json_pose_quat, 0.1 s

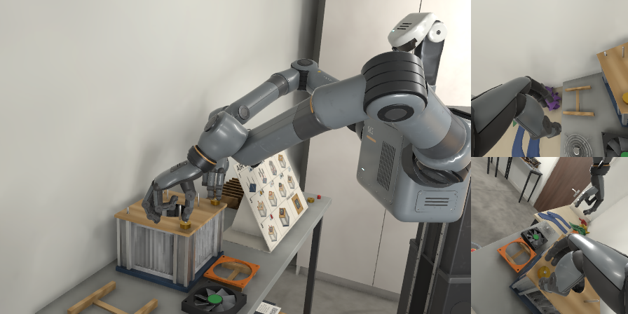R 511 -195 216, 0 0 -100, 29 96 0, 36, tips 17 21 123, 26 73 125, 6 73 125, -13 40 67. L 639 118 284, 0 0 -100, -100 2 0, 44, tips 17 -16 124, 26 -77 125, 6 -77 124, -13 -40 67. Base. Camera 618 1023 697, -12 -95 -29, -99 11 6
{"right": {"position": [0.511, -0.195, 0.216], "rotation": [0.000, 0.144, 0.990, -0.002], "gripper": 0.036, "thumb": [0.017, 0.021, 0.123], "index": [0.026, 0.073, 0.125], "middle": [0.006, 0.073, 0.125], "ring": [-0.013, 0.040, 0.067]}, "left": {"position": [0.639, 0.118, 0.284], "rotation": [0.002, -0.701, 0.713, -0.002], "gripper": 0.044, "thumb": [0.017, -0.016, 0.124], "index": [0.026, -0.077, 0.125], "middle": [0.006, -0.077, 0.124], "ring": [-0.013, -0.040, 0.067]}, "base": [0.000, 0.000, 0.000]}

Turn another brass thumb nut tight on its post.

{"right": {"position": [0.514, -0.195, 0.216], "rotation": [0.001, -0.043, 0.999, -0.002], "thumb": [0.017, 0.020, 0.123]}, "left": {"position": [0.639, 0.118, 0.283]}}
